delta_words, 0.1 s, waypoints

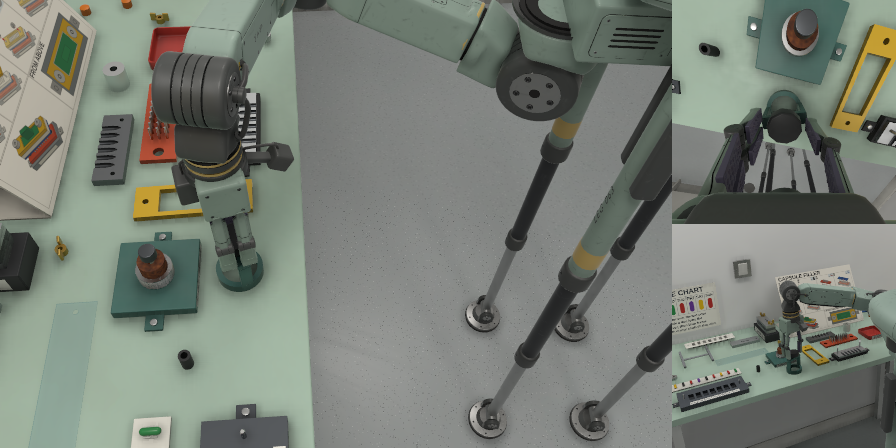R -129 668 454, 0 100 1, -30 -1 95, 56. Base. Camera 759, 0 82 58, 100 0 0

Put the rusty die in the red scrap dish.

R up 13 tipaway 0 B500500500
